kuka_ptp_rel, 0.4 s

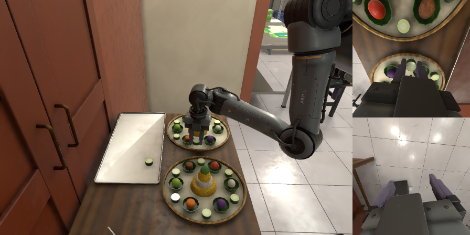R joints 0 0 16 100 -1 -100 -14, 418 -349 851, 0 0 -100, 0 -100 0, 94. L joints -18 -5 32 117 32 -100 91, 236 452 855, 0 1 -100, 44 90 1, 28. Torso joints 525. Base. Camera -469 709 1462, 81 -20 -55, -24 -97 0

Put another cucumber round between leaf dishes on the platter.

L: PTP_REL {A1 -1.03, A2 -0.18, A3 -2.66, A4 0.33, A5 0.21, A6 0.98, A7 2.26}
L: GRIP(26.5)
